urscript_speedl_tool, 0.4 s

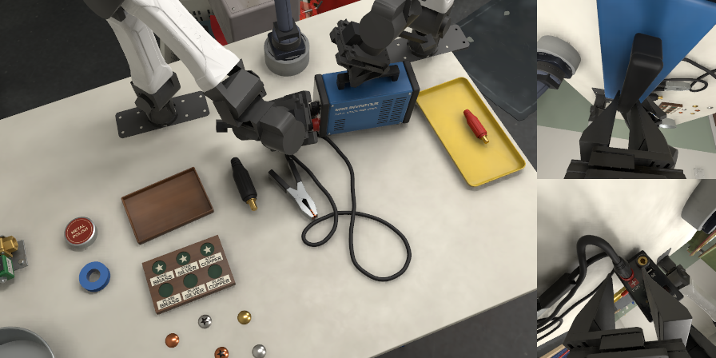R -3 920 594, 60 67 44, -13 -46 88, 46. L 117 832 637, -54 84 -6, 16 3 -99, 20. Camera 971, -5 89 46, 100 6 0

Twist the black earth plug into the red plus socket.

speedl(in_tool([0.001, 0.109, -0.178, 0.53, 0.10, -0.46]), a=5) # right
rq_move(75) # right
speedl(in_tool([-0.002, 0.001, -0.005, 0.00, 0.01, 0.00]), a=5) # left
rq_move(222) # left
